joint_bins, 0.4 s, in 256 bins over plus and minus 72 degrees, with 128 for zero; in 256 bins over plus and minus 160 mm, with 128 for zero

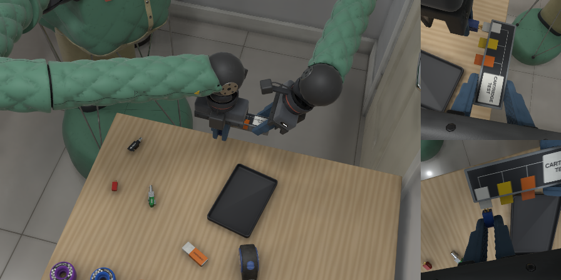R joints -59 142 67 112 110 -78 -57, 697 -110 120, 1 0 -100, 82 57 1, 11. L joints 101 29 -94 92 131 -86 97, 733 -18 123, -44 -31 -84, -57 82 0, 35. Torso joints 458. Camera 1247 -605 1168, -43 37 -82, 63 78 1

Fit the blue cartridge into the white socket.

128 129 128 129 128 128 129 1 128 128 128 128 128 128 128 59 128
